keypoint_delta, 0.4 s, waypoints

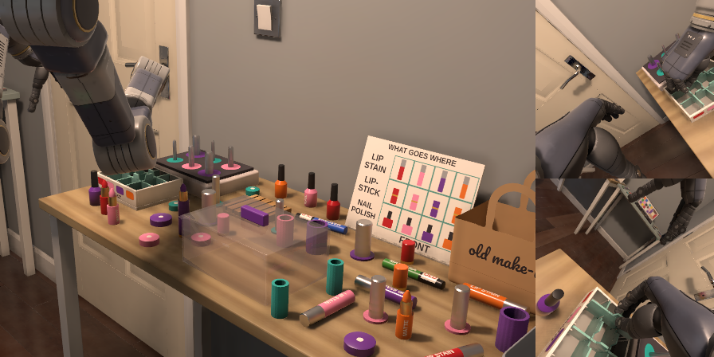R -321 448 1434, 6 99 16, -73 -6 68, 0, tips 15 39 125, 24 54 126, 7 54 126, -10 40 66, -22 39 60. L -493 347 1492, 0 100 0, -70 0 -72, 96, tips 15 12 123, 21 -106 124, 4 -106 125, -13 -107 122, -28 -104 102. Base. Camera 539, 1 33 94, 100 -2 0

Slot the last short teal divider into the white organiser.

R501496501495501500502502494t502519492i498490495m498492495r500500495l502500495 L500500500500500500500500500 B500500500
